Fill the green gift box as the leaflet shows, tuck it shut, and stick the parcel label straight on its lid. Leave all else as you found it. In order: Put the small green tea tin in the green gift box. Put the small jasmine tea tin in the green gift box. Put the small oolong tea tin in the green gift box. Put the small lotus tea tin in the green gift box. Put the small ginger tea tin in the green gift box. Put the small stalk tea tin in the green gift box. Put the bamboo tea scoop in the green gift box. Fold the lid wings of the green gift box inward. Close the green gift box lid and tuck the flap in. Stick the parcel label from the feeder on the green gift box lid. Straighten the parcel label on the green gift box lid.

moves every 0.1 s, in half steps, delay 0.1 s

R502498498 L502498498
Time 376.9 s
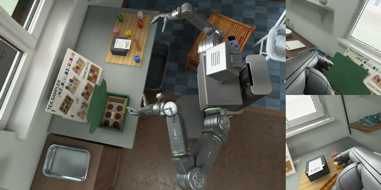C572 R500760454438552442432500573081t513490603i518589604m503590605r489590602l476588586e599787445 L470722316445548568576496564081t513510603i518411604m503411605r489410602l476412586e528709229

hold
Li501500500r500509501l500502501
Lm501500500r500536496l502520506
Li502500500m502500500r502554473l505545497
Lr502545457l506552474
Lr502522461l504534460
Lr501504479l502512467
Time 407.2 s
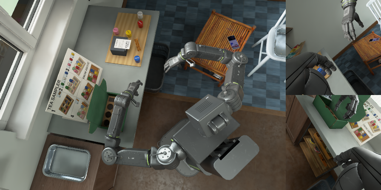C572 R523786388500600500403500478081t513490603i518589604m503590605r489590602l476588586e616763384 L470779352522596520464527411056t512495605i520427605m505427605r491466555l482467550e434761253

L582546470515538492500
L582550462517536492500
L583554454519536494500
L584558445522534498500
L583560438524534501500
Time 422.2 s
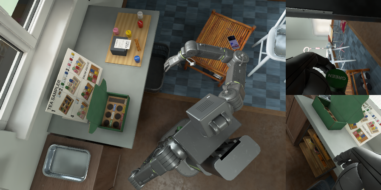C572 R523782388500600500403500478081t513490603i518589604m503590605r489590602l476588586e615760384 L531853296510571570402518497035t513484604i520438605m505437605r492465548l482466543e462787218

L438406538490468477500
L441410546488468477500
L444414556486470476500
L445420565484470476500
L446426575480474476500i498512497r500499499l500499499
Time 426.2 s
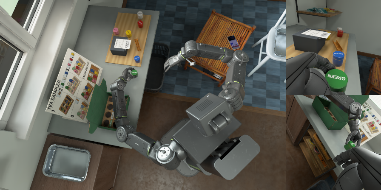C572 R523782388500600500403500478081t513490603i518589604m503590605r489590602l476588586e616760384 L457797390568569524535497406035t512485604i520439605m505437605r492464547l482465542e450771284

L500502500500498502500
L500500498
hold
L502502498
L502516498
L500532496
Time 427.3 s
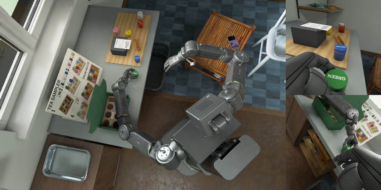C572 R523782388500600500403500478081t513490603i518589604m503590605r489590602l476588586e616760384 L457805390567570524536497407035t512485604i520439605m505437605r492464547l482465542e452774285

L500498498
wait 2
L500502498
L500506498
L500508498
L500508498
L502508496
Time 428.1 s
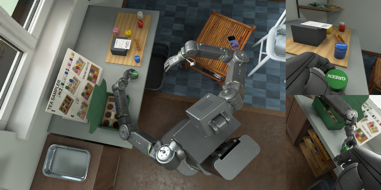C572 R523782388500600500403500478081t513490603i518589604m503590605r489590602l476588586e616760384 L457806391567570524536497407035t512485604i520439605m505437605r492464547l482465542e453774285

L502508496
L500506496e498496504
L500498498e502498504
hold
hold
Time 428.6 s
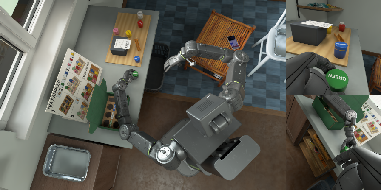C572 R524782388500600500403500478081t513490603i518589604m503590605r489590602l476588586e616760384 L457807391567570524536498407035t512485604i520439605m505437605r492464547l482465542e453775285

hold
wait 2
Lt500486498i499506499m500507499
Lt500498500i500501500m500501500
Lt500501500i500499500m500499500
Lt500501500i500498500m500498500
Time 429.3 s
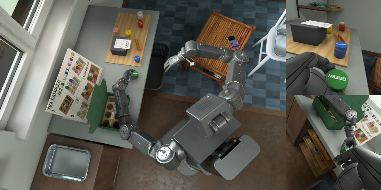C572 R523782388500600500403500478081t513490603i518589604m503590605r489590602l476588586e616760384 L457806391567570524536498407037t512486605i520438605m505437605r492464547l482465542e453775285

Lt500501500i500498500m500498500
Lt500502500i500497500m500498500
Lt500507500i500493500m500493500r500500501l500501502
Lt501509500i500490500m500490500r500501503
Lm500492500r500503504l501502505
Lt500503500i500495500r500501505l500500503
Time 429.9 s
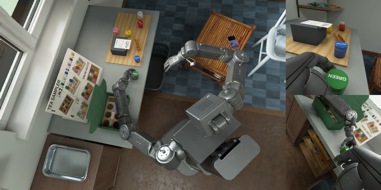C572 R523782388500600500403500478081t513490603i518589604m503590605r489590602l476588586e616760384 L457807391567570524536497407057t513496605i520427605m505426605r492466550l482467546e453775285

Lt500501500l500500502
Lr500500502l500500501
Lr500500502l500500501
Ll500500501
L500496496499502506500r500500502l500500501
L502494498498506518500l501501502
L502492498495510530500
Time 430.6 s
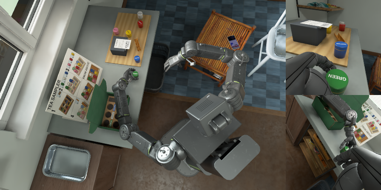C572 R523782388500600500403500478081t513490603i518589604m503590605r489590602l476588586e616760384 L457807391566571524536498407059t513496605i520426605m505425605r492466555l481467548e452774285

L504492498494512538500
L504492498494512540500l500500501
L504490498496512540500
L504492498496512540500
L504492498496512540500
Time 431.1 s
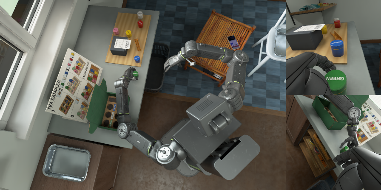C572 R523782388500600500403500478081t513490603i518589604m503590605r489590602l476588586e616760384 L457806391545588515527503404059t513496605i520426605m505425605r492466555l482467550e450769287

L506494499494512540500
L506494499494512540500
L506494499494512540500
L506494499496512540500
L506494499496512540500
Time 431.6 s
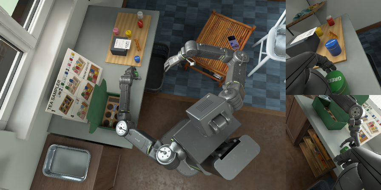C572 R523782388500600500403500478081t513490603i518589604m503590605r489590602l476588586e616760384 L457805391517598508517505402059t513496605i520426605m505425605r492466555l482467550e449766289

L506496499496514540500
L506496499494514540500
L506498499494512540500
L506496499494512540500
L506498499494512540500e504482517
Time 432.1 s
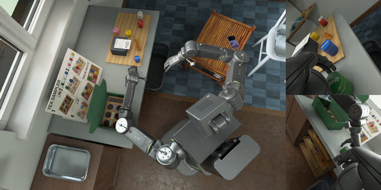C572 R524782388500600500403500478081t513490603i518589604m503590605r489590602l476588586e616760384 L457805391488599504506504400059t513496605i520426605m505425605r492466555l482467550e450763292

L504498496494512542500
L504498498496512540500
L504500496496512534500
L504500498498508522500
hold
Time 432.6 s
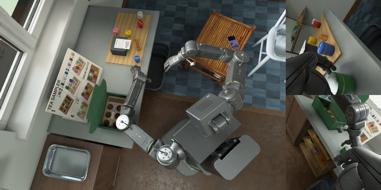C572 R524782388500600500403500478081t513490603i518589604m503590605r489590602l476588586e616760384 L458804391459591503495501400059t513496605i520426605m505425605r492466555l482467550e451760295

hold
hold
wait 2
L501498494
hold
hold
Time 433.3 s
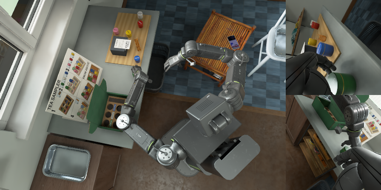C572 R524782388500600500403500478081t513490603i518589604m503590605r489590602l476588586e616760384 L458804390458591502495500400059t513496605i520426605m505425605r492466555l482467550e451760295

hold
Li500501500m500502500
Lt500494500i500507500m500507500
Lt500489500i500512500m500512500
Lt500489500i500512500m500512500
Lt500490500i500505500m500505500
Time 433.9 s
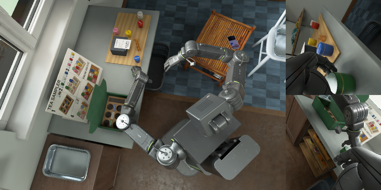C572 R524782388500600500403500478081t513490603i518589604m503590605r489590602l476588586e616760384 L458804390458591502495500400039t513488605i520437606m505436605r492466555l482467550e451760295

Lt500501500i500504500m500504500
Lt500496499i500503499m500502499l500500499
Lt501489498i499507499m500506498r500500498l500500498
L498498498t501481496i499508498m500507497l501500498
L498486498m500507498r500500497l501500498
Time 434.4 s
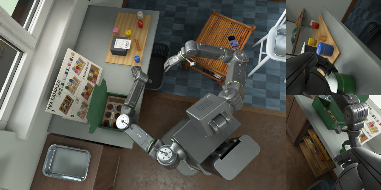C572 R524782388500600500403500478081t513490603i518589604m503590605r489590602l476588586e616760384 L458804391458591502495500400036t513486604i520438605m505438605r492466554l482467548e451760295

L498470496t501481496i499510498m500509498l501499498
L488452483500500498500r500500498
L474442465500502496500m499510498r500500498l500500498
L458434443501502492500r500500498l500500498
L445430426501502488500
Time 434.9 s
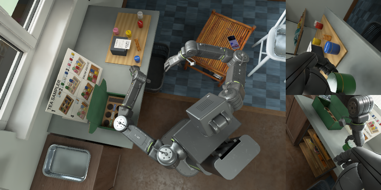C572 R524782388500600500403500478081t513490603i518589604m503590605r489590602l476588586e616760384 L454795386460591503494501400035t513486604i520439605m505438605r492466551l482467546e446756290

L439430413501502486500r500500498l500500498e443466416
L435434407501500488500
L436440399503498488500
L437448393503496488500r500499499l500499499
L439458389505494490500
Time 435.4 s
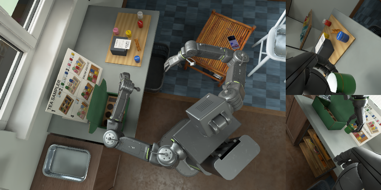C572 R523782388500600500403500478081t513490603i518589604m503590605r489590602l476588586e616760384 L441781366468595506495504400035t513486604i520439605m505438605r492466549l482467544e434750268

L442468385505490492500
L446484382502484496500
L450496380502480500500r499499499l500499499
L452512380500476504500
L452524382497474506500
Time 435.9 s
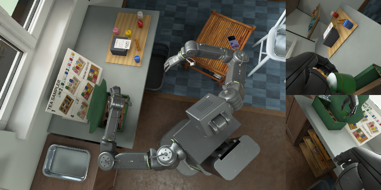C572 R523782388500600500403500478081t513490603i518589604m503590605r489590602l476588586e616760384 L429778340469595505506507400035t513486604i520439605m505438605r491465548l482465543e432748241

L452534384493472507500
L452540386491470509500
L453542396489470511500
L455540407489472511500
L462534424489476509500
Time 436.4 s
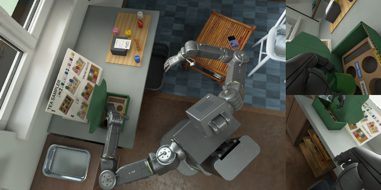C572 R523782388500600500403500478081t513490603i518589604m503590605r489590602l476588586e616760384 L417787314462592491529503404035t513486604i520439605m505438605r491465547l482465543e436744222

L468526440491482507500
L480516462493488505500
hold
hold
hold
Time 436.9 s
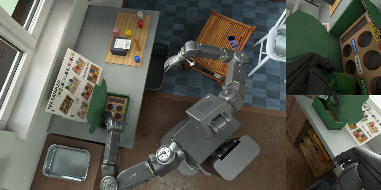C572 R523782388500600500403500478081t513490603i518589604m503590605r489590602l476588586e616760384 L413790308460591485536500407035t513486604i520439605m505438605r491465547l482465543e437743217

hold
hold
hold
L502498500
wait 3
L488508495
L477520490500502500500
L469530487
L471532487
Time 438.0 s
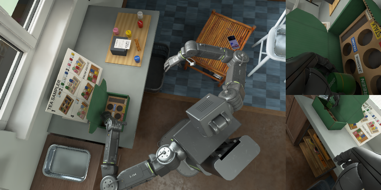C572 R523782388500600500403500478081t513490603i518589604m503590605r489590602l476588586e616760384 L410793307460591485535500406035t513486604i520439605m505438605r491465547l482465543e438743217

L483528492
L492520495
L500516498
L502516498
L502520498
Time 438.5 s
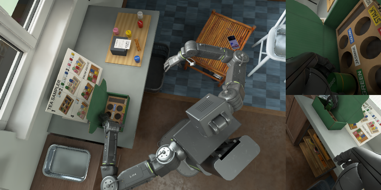C572 R523782388500600500403500478081t513490603i518589604m503590605r489590602l476588586e616760384 L408798306460591485535500406035t513486604i520439605m505438605r491465547l482465543e438744217

L502522498
L502522500e497502506
L502518500
L502510500
hold
